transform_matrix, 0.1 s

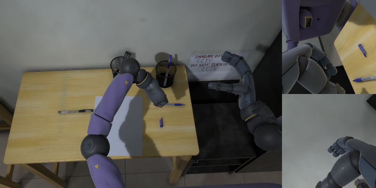R 541 22 462, 53 84 8, 84 -53 5, 83, tips 17 -11 104, 26 92 107, 7 92 107. L 641 145 148, 32 -55 -77, 92 39 10, 20, tips 19 -1 106, 26 -36 98, 7 -36 98. Camera 168 247 1012, 50 -2 -87, -5 -100 -1
right matrix: -0.087 0.844 0.529 0.541 -0.038 -0.534 0.845 0.022 0.995 0.054 0.078 0.462; gripper: 0.083; thumb: 0.017 -0.011 0.104; index: 0.026 0.092 0.107; middle: 0.007 0.092 0.107
left matrix: -0.242 0.916 0.320 0.641 0.741 0.387 -0.549 0.145 -0.626 0.104 -0.772 0.148; gripper: 0.020; thumb: 0.019 -0.001 0.106; index: 0.026 -0.036 0.098; middle: 0.007 -0.036 0.098

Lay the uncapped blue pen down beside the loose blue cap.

right matrix: -0.088 0.844 0.529 0.541 -0.038 -0.533 0.845 0.022 0.995 0.054 0.079 0.462
left matrix: -0.164 0.929 0.332 0.643 0.840 0.308 -0.447 0.137 -0.518 0.205 -0.831 0.134; index: 0.026 -0.037 0.099; middle: 0.007 -0.037 0.099
